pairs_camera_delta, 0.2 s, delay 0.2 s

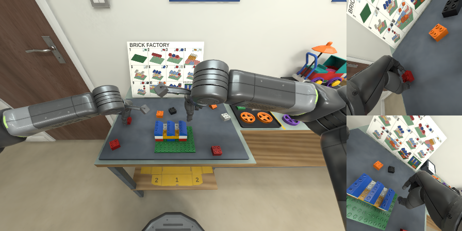R 59 -2 445, 0 70 72, 2 -72 70, 13, tips 15 27 124, 15 67 126, 7 44 74, -10 40 66, -21 39 60. L -218 17 541, -26 67 69, 0 72 -70, 15, tips 15 -26 124, 15 -68 125, 7 -44 72, -10 -40 64, -21 -39 57. Base. Head 0 34. Camera 436, 0 -70 -72

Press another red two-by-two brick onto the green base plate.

R: position x=+80 y=-71 z=+68 rotation rx=-0.1 ry=+4.3 rz=+4.4 grip=+10 thumb thumb_x=+0 thumb_y=-7 thumb_z=+0 index index_x=+0 index_y=+7 index_z=+0 middle middle_x=+0 middle_y=+0 middle_z=+0 ring ring_x=+0 ring_y=+0 ring_z=+0 little little_x=+0 little_y=+0 little_z=+0 | L: position x=+45 y=-24 z=-40 grip=-14 thumb thumb_x=+1 thumb_y=-14 thumb_z=-4 index index_x=+2 index_y=+15 index_z=-4 middle middle_x=+0 middle_y=+0 middle_z=-5 ring ring_x=+0 ring_y=+0 ring_z=-5 little little_x=+1 little_y=-1 little_z=-3 | base forward=+0 left=+0 turn_left=+0.0
